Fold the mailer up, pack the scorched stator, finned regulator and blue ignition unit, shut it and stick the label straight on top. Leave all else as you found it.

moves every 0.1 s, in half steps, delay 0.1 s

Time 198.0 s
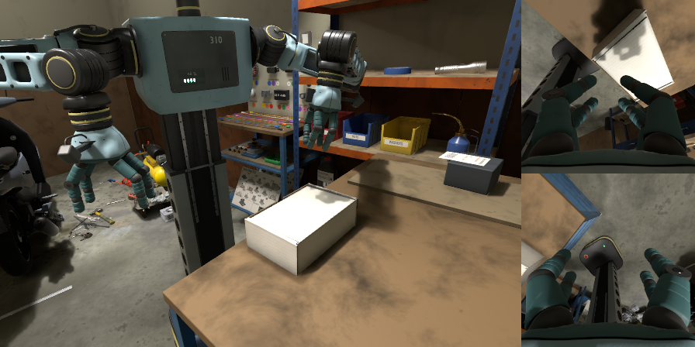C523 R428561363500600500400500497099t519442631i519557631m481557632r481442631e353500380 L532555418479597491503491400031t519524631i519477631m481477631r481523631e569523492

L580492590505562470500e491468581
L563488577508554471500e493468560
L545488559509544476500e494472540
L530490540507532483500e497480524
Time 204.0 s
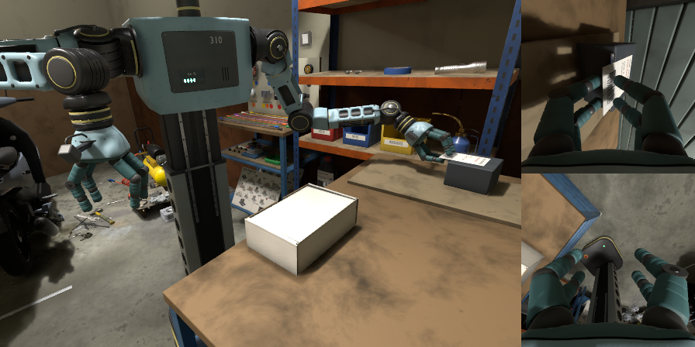C523 R428561363500600500400500497065t519460631i519542632m481543632r481458632e353500380 L639583456558550436533413463013t519514631i519485631m481485631r481515631e532557508

Rt500512500i500489500m500489500r500512500 Lt500495500i500505500m500505500r500495500
Rt500512500i500488500m500488500r500512500 Lt500495500i500505500m500505500r500495500
Rt500506499i500488499m500487499r500513499 Lt500495500i500505500m500505500r500495500
Rt500506499i500494499m500494499r500506499 Lt500501500i500505500m500505500r500495500
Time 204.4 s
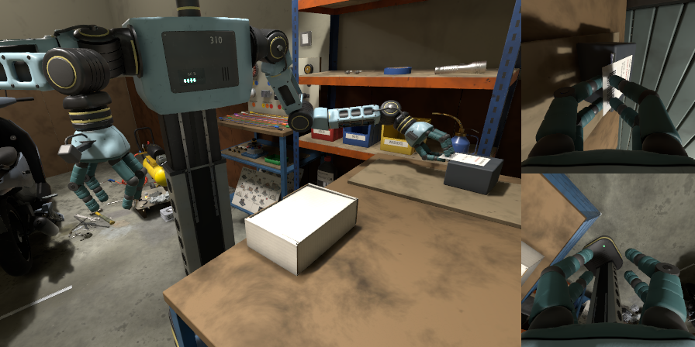C523 R428561363500600500400500497039t519474631i519529632m481531632r481471632e353500380 L639583456558550436533413463002t519508631i519490631m481490631r481509631e532557508

Rt500503500i500495500m500494500r500505500 Lt500496498i500505497m500505497r500494497
Rt500503500i500496499m500496499r500504499 Lt500490495i500513493m500514493r500486492
Rt500507498i500488497m500488497r500512497 Lt500484492i500520488m500521488r500478487
Rt500503499i500496499m500495499r500504499 Lt500484492i500521488m500522487r500477486
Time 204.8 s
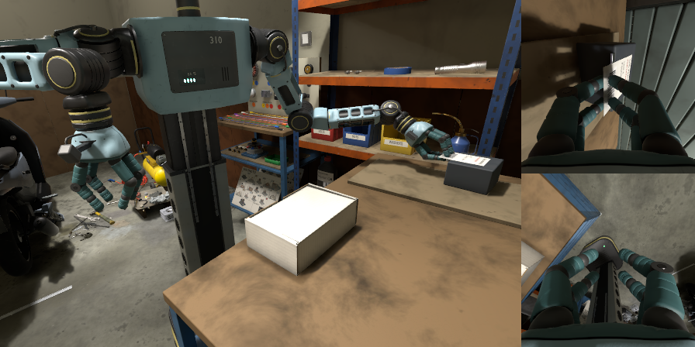C523 R428561363500600500400500497026t519480631i519521631m481522631r481479631e353500380 L639583456558550436533413463000t519507631i519493631m481493631r481507631e532557508

Rt500499501i500501501m500500501r500499501 Lt500485492m500521488
R524498505500508500500 L497496503r500478487
R567498512500522500500m500503501r500496501 L494486505
R609498518500534500500t500499500e597536418 L491476508t500486493
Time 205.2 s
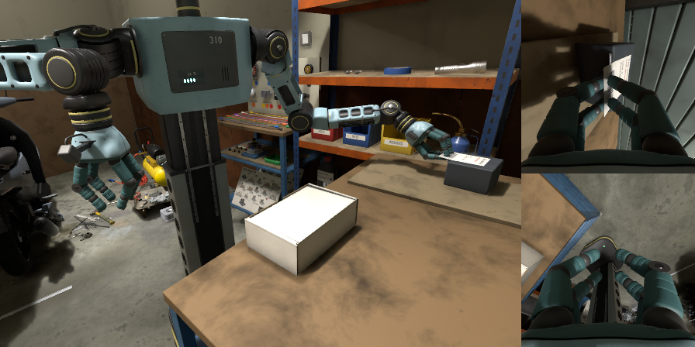C523 R428561363500600500400500498021t519481631i519518631m481518631r481482631e354501379 L639583456558549435533413463000t519506630i519494630m481494630r481506630e532557508

R633498522500540500500e624542411 L488468511
R637496524500542500500 L487464517
R636496526498544499500 L485464516
R636496526499544498500 L488446513
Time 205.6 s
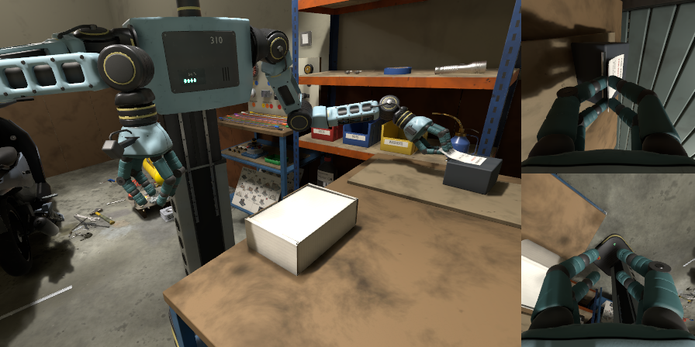C523 R449561366499600500402499519023t519480631i519519631m481520631r481480631e372507365 L638578457558550436533413463000t519506630i519495630m481495630r481506630e531557510

R639496524499544498500 L491414508
R639496522501544498500 L481394494m500518489e510488515
R637496522501544498500 L457396477e497496512
R637498524499544498500 L425422459500506500500e475506507
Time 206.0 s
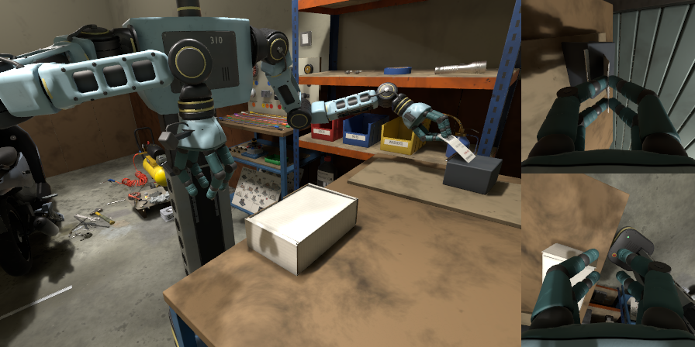C523 R472560370499600500410499544023t519480631i519519631m481520631r481480631e397512358 L636566459558550436533413463000t519506630i519495630m481495630r481506630e531555513

R634500525499544498500 L399452445500512500500e458512507
R630510534499538498500 L386476439500526500500e455512510
R620526546499528498500 L381492436498540501500
R593532546499516498500 L381498436498552501500
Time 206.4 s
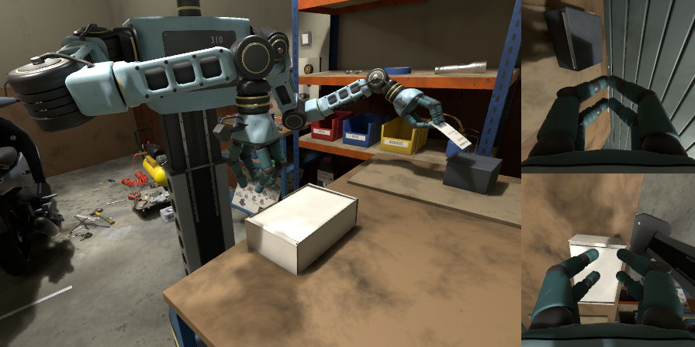C523 R496560374498600500424499565023t519480631i519519631m481520631r481480631e422513360 L622556451555550433531414461000t519506630i519495630m481495629r481506630e526557515

R553524532 L381500436498558501500
L381500436500560500500
L378498433500562500500
L378498433500562500500e506496502
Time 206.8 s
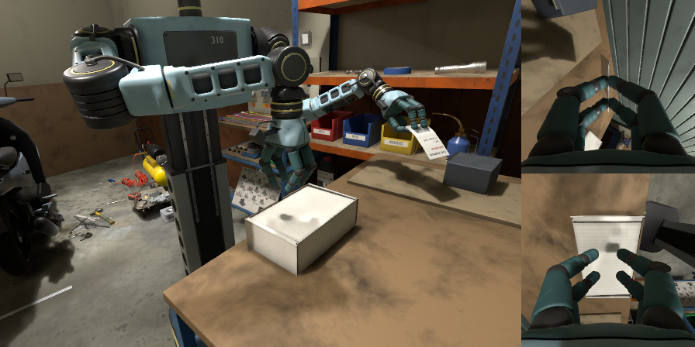C523 R508564380498600500429499570023t519480631i519519631m481520631r481480631e434515365 L602556440532550420519414453000t519506630i519495630m481495629r481506630e521557518

L380498433498562501500
L384500435498560501500
L384500435498560501500
L382500434500560500500
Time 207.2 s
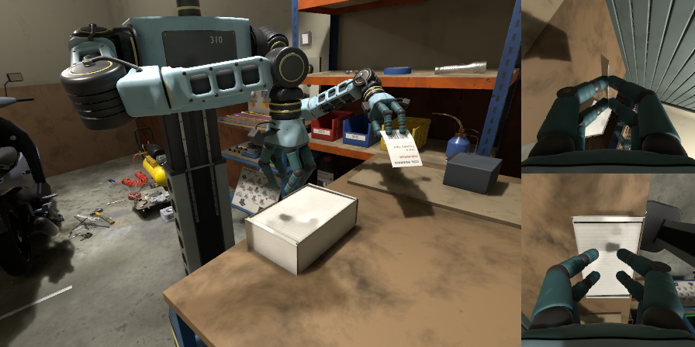C523 R508565380499600500429500570023t519480631i519519631m481520631r481480631e433515365 L581556428503550414502414450000t519506630i519495630m481495629r481506630e522556518

L380498433500562500500
L382498434500562500500e543500467
L382498432499560502500e547502455
L382498432499560502500e547504445
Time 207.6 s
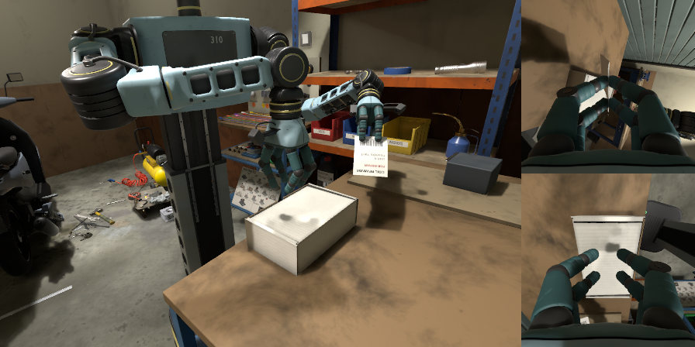C523 R508565380499600500429500570023t519480631i519519631m481520631r481480631e433515365 L561556417474551418484414452000t519506630i519495630m481495629r481506630e528555516

L382498432500560500500e548502437
L380500433498554499500e539504432
L380506433498544499500e522508431
L394530442498530499500
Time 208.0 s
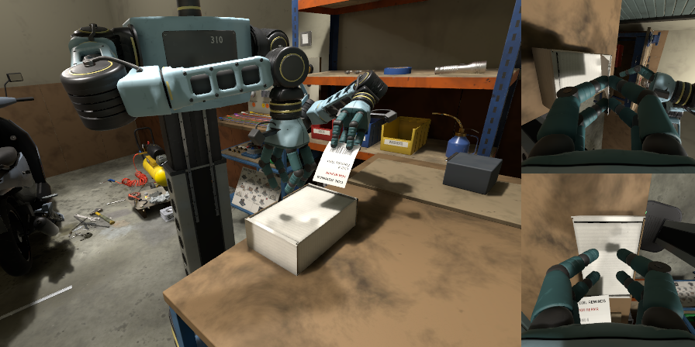C523 R508565380499600500429500570023t519480631i519519631m481520631r481480631e433515365 L541556406448551432469414460000t519506630i519495630m481495629r481506630e536556506

L421564458i500518490m500517491
R498498501 L451574475
L474554490
hold
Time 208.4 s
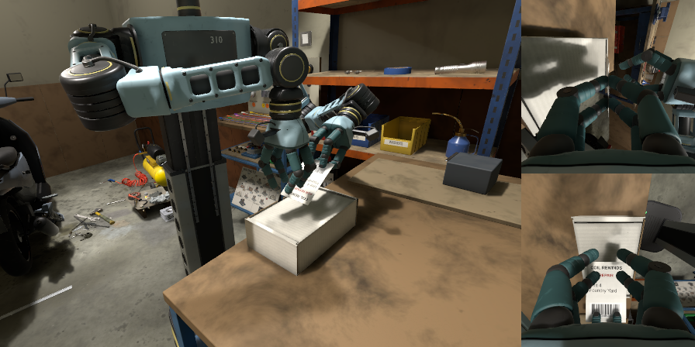C523 R508565380499600500429500570023t519480631i519519631m481520631r481480631e433515365 L527564398439550439464414464000t519506630i519495630m481495630r481506630e534558500

L496506501500500500500
L498502499
L498500499
hold
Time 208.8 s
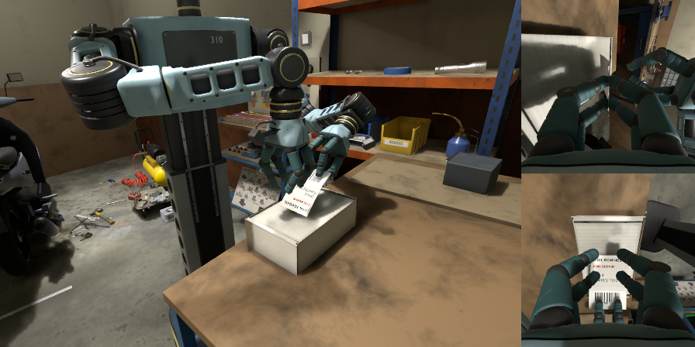C523 R508564380499600500429500570023t519480631i519519631m481520631r481480631e433515365 L525567397439550439465413465000t519506630i519495630m481495630r481506630e533559500

hold
R496498501
hold
hold
R496500499
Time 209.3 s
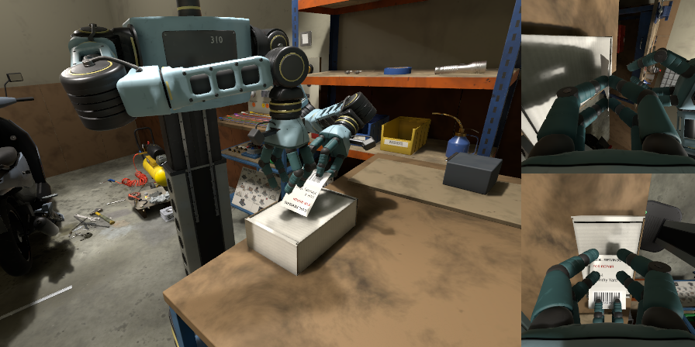C523 R508564380499600500429500570023t519480631i519519631m481520631r481480631e433515365 L525567397439550439465413465000t519506630i519495630m481495630r481506630e533559500

hold
Lt500486492r500477486
hold
R497500503 L496500501
R502510507 L492510500500498500500
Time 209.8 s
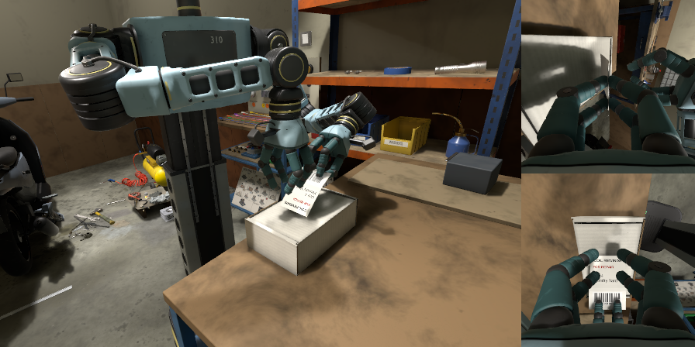C523 R508565380499600500429500570023t519480631i519519631m481520631r481480631e433515365 L525567397439550439465413465000t519505630i519495630m481495630r481506630e533559500

R507522512 L488520499500496500500
R512530516 L491536502
R514534517 L498546506
R514534517 L503546509
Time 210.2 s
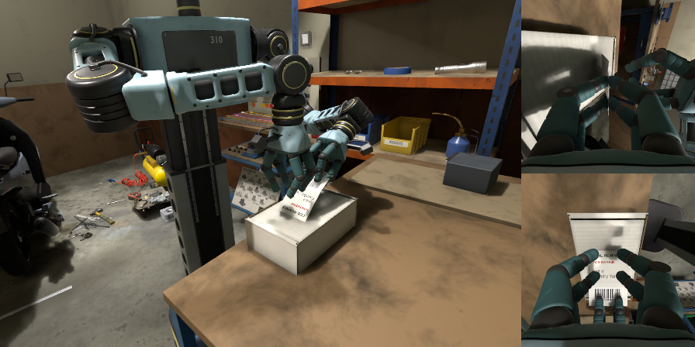C523 R509568381499600500429500570023t519480631i519519631m481520631r481480631e434516366 L524571397440550438465413464000t519505630i519495630m481495630r481506630e531559501

R514534517 L505538510e486504504
R511534518 L506532508
R510536515 L504528507
R507542510 L502520507
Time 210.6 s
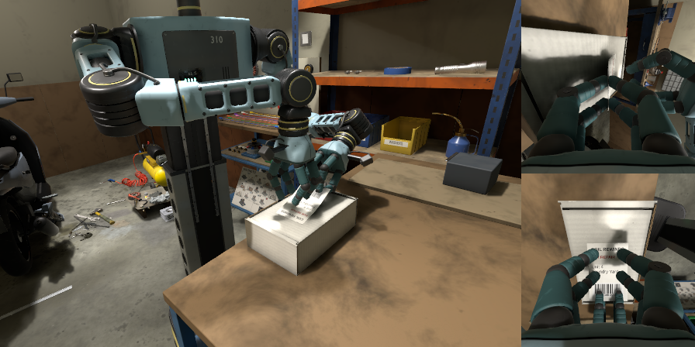C523 R512574384499600500429499570023t519480631i519519631m481520631r481480631e437518368 L526578398440550438465413464000t519505630i519495630m481495630r481506630e529560503

R503550505
R499546504
R498534501
R498524501
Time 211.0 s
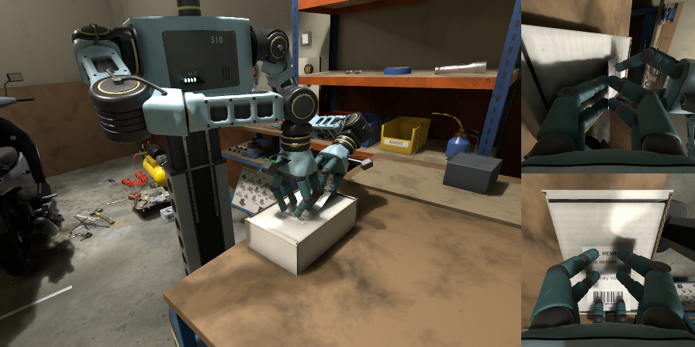C523 R513582385499600500429500570023t519480631i519519631m481520631r481480631e439521370 L526580399440550438465413464000t519505630i519495630m481495630r481506630e529560503

R496520501
R496518501
R496518501
R496516501499502502500r500499502
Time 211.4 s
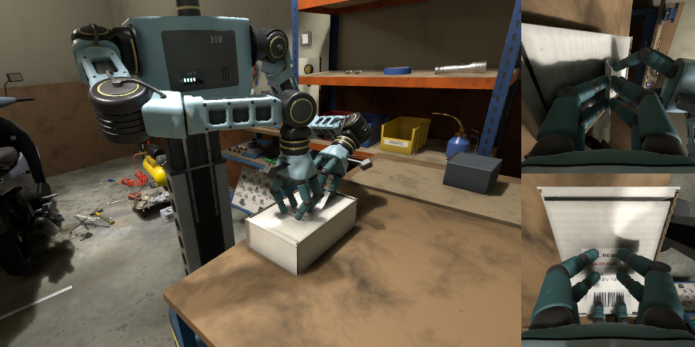C523 R513583385501600500429501570023t519480631i519519631m481520631r481480630e438522371 L526581399440550438465414464000t519506630i519495630m481495630r481506630e529560503

hold
hold
Rm500500501r500499503
Rt500499500 Lt500507500i500496500m500496500r500504500
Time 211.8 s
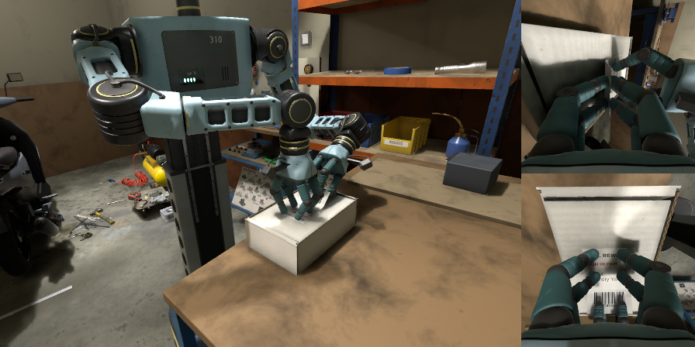C523 R513583385502600500429501571023t519480631i519519631m481520631r481481630e438523370 L526581399440550438465414464000t519506630i519495630m481495630r481506630e529560503

R496516501 Lt500505498
Rm500499501r500498503 Lt500505498
Lt500508500i500496499m500496499r500504499
Ri500501500m500499500r500497502 Lt500512502i500496499m500496499r500504500
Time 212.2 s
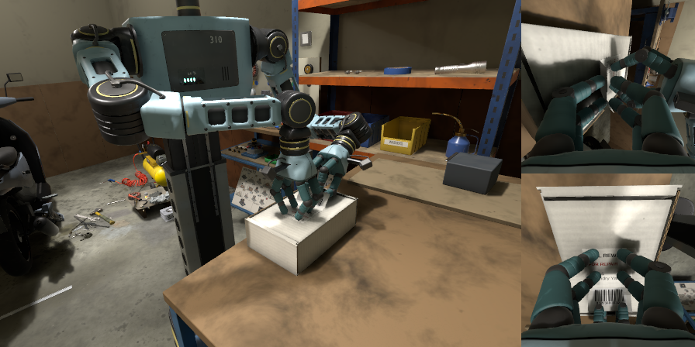C523 R513584385502600500429501571023t519480631i519519631m481521632r481481631e438523370 L526580399440550438465413464007t519511628i519488631m481490630r481509630e529560503

Rt500499501 Lt500511502i500496499m500496499r500506500
Lt500507502i500496499m500494501r500507501
Rr500496502 L500500500i500496499m500492501r500507501
Li500496499m500493502r500507501
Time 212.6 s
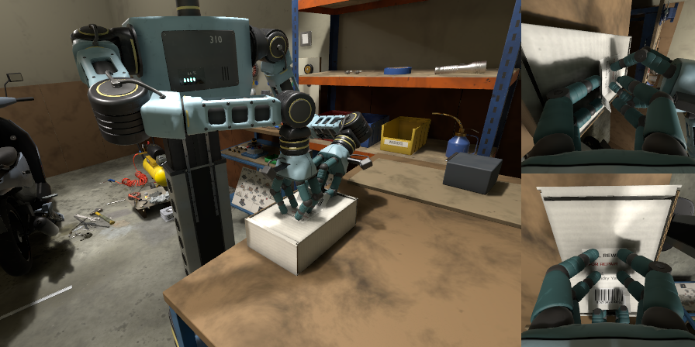C523 R513584385502600499429502571024t519480631i519520631m481520632r481481631e438523370 L526580399440550438465413464024t519523631i519483630m481485630r481515630e529560503

Rm500499499 Li500496499m500495501
Rr500496502 Li500495500
Rt499499501 Li500493501
Rm500501500 Li500491501
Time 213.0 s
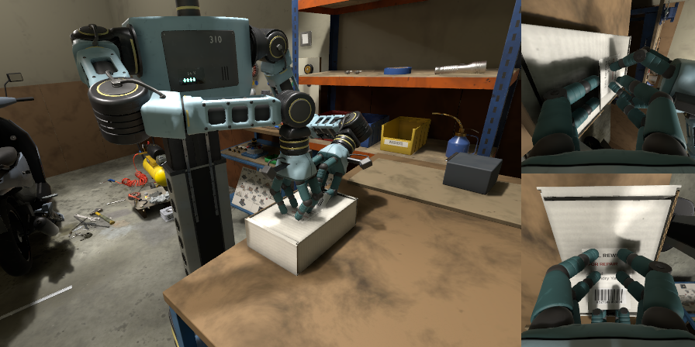C523 R513584385502600499429502571024t519480631i519520631m481519631r481481631e438523371 L526580399440550438465414464026t519523631i519481630m481479631r481521631e529560503

Rr500495502 Li500491502
L501504502i500491502
L509502511
L519502520i500494501
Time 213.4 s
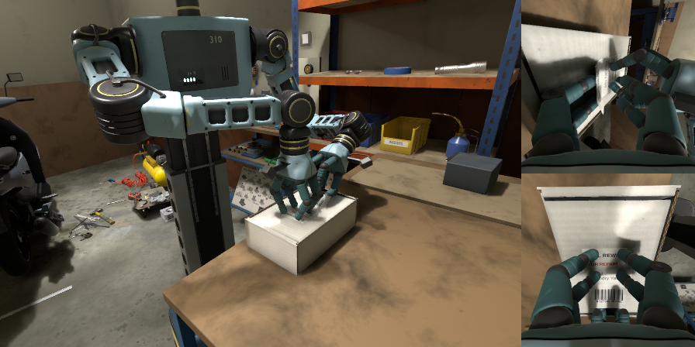C523 R513584385501600499429502571024t518480631i519520631m481520631r481481631e438523371 L526580399440550438465414464030t519523631i519478631m481479631r481521631e529560503

L529500529i500495500
L539498538i500497500
Rt501499501 L551490553i500496500
Rr500494501 L560482564m500499500
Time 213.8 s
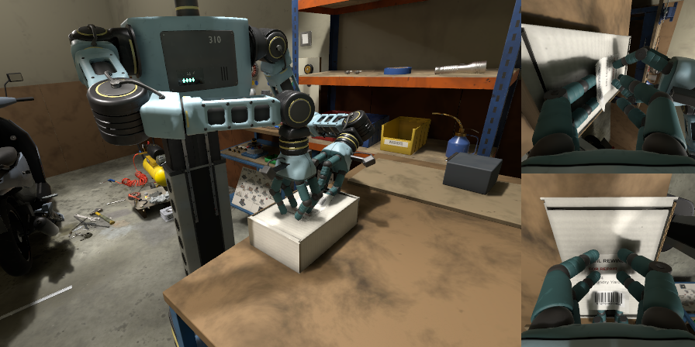C523 R513584385502600499429502570024t517481631i519520631m481520631r481481631e438523371 L529579402439550438465413465030t519523631i519477632m481479631r481521631e530559505

L567474570m500498500e513480539
Rt501498501 L568470568m500499500e512480537
Rt501497501r500494502 L543480546r500501500
L519490520
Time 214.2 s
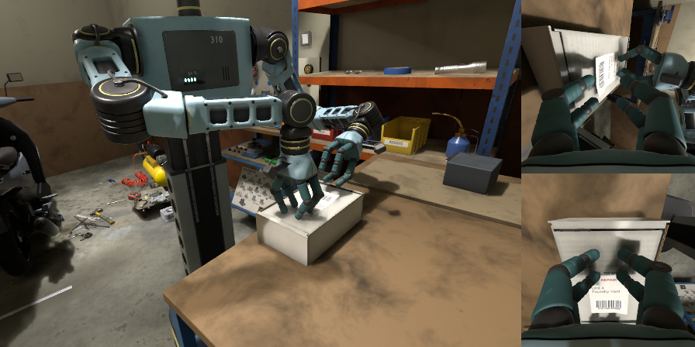C523 R514584386501600499429502570023t518481631i519520631m481520631r481480631e438523371 L540575414440550437465413464033t519523631i519474632m481478631r481521631e532556511

Lt500499500
Lr500501500
Rt501497500
hold
Rt501496500
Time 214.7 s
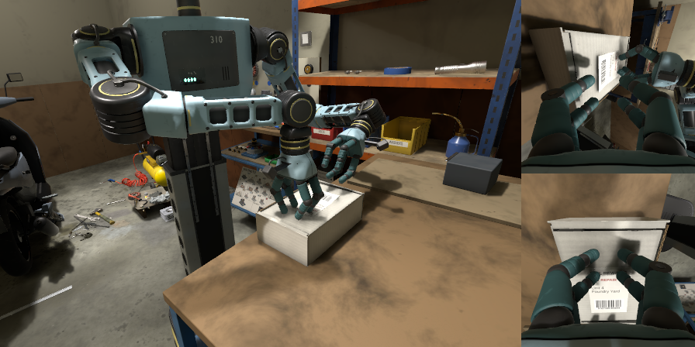C523 R514584386501600499429502570024t519481631i519520631m481520631r481480631e438523371 L542575415440550438465413464032t519522631i519474632m481478631r481522631e533555513

hold
Rt500497501 L499500498
Rt500498501i500498500m500499500r500497502
Rt499503499i500492498m500493498r500505499
Rt499508498i500487496m500487496r500512497
Rt499509497i500487495m500486495r500514496 L497500497
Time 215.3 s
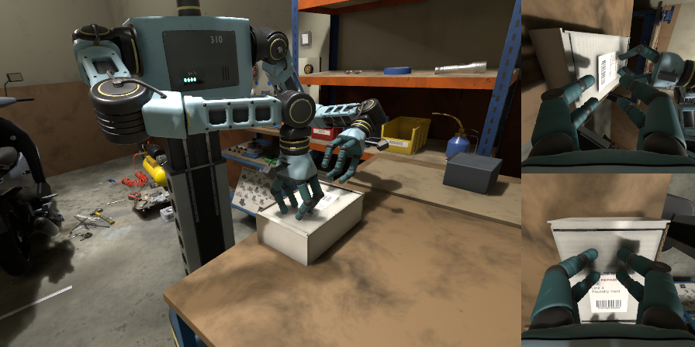C523 R514584386502600499429502571023t519480631i519518631m481519631r481480630e438523371 L542575415440550438465413464032t519522631i519474632m481478631r481523631e533555512

Rt500499502i500506502m500505502r500497502 L496500499
Rt500496503i500510503m500510503r500491503
R496498507t500494503r500487504
R507480512t501495503m500507502r500488504
